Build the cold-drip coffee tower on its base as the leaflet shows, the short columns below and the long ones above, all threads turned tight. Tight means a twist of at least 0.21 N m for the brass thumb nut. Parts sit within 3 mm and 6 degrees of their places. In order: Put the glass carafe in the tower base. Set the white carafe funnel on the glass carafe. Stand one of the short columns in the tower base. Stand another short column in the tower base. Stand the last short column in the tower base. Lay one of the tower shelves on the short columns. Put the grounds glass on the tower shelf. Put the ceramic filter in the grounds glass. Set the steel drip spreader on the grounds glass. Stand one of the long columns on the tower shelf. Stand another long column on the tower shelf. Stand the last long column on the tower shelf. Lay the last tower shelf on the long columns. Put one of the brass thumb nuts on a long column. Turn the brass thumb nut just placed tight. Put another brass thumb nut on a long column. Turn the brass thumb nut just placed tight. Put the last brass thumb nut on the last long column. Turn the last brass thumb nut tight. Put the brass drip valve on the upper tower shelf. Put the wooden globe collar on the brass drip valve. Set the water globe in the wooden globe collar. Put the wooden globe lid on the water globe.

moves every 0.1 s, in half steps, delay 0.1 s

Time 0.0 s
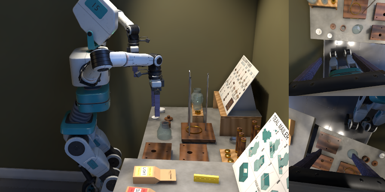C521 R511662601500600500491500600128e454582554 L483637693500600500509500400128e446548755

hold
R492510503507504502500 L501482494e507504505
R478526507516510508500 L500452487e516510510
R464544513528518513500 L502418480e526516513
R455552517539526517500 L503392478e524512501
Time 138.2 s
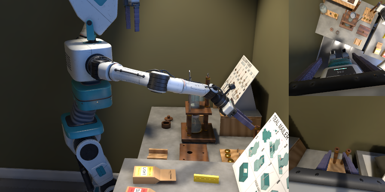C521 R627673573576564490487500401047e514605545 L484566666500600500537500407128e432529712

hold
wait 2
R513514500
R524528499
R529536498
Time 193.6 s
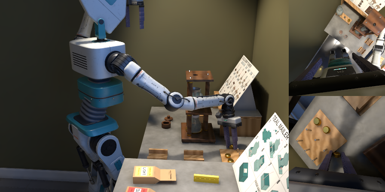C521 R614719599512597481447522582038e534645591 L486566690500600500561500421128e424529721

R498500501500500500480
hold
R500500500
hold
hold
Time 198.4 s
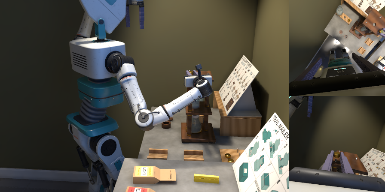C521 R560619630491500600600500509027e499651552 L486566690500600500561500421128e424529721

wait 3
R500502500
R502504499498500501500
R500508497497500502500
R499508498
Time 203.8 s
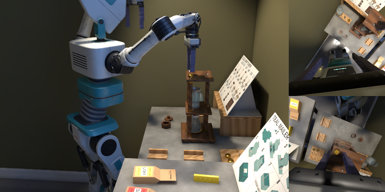C521 R560620629500600500491500600050e522553564 L486566690500600500561500421128e424529721

R502542499
R500524500
hold
hold
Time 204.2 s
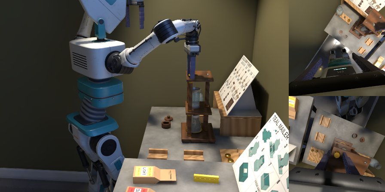C521 R560625629500600500491500600050e523555564 L486566690500600500561500421128e424529721

R500500500502500499467
hold
hold
hold
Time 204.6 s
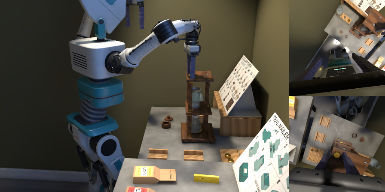C521 R560625628500600501491499600050e523556563 L486566690500600500561500421128e424529721

hold
hold
hold
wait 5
R500502500498550501500
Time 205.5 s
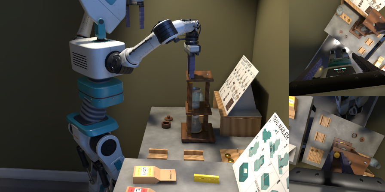C521 R560625629500600501491499600027e523556563 L486566690500600500561500421128e424529721

R500502500498598501500
R500502500500614500500
R500502500500614500500
R500502500500616500500e486480511
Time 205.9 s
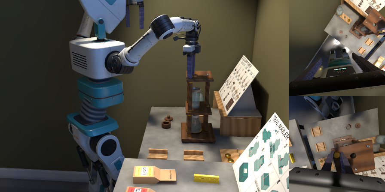C521 R560625628500600500564500577027e519549566 L486566690500600500561500421128e424529721

R500502500500616500500e494492505
R500502500500616500500e497496502
R500502500500608500512
R500502500500566500500
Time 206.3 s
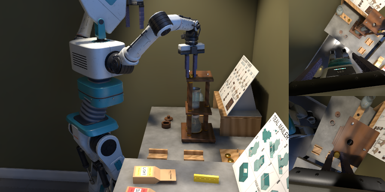C521 R560625628500600500600500502027e517547568 L486566690500600500561500421128e424529721

R500502500500524500500
R501500502
R501498502500492500500
R500498500500450500500
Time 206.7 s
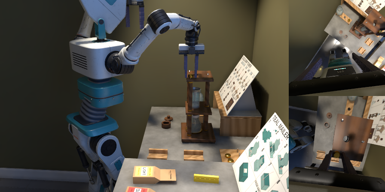C521 R560626629500600500600500493039e517546569 L486566690500600500561500421128e424529720

R500500500500404500500
R500502500500384500500
R500502500500382500500
R500500500500382500500
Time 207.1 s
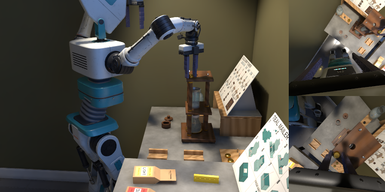C521 R560626629500600500575500566039e521553564 L486566690500600500561500421128e424529721

R500500500500382500500
R500500500500382500500
R500500500500382500500
R500500500499382498500
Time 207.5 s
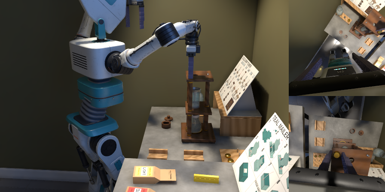C521 R560626629500600501495499600039e525560562 L486566690500600500561500421128e424529721

R500500500499380498500
R499500498500380500500
R500500500500382500500
R500500500499382498500
